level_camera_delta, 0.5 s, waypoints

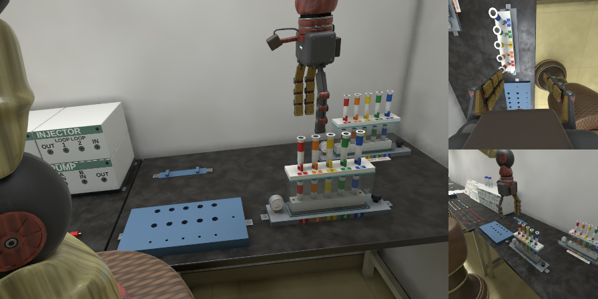R 171 235 627, 1 100 3, 6 3 -100, 97. Base. Camera 1352, -4 43 90, 100 9 0

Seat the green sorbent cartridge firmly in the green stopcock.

R500500501500500500535 B500500500
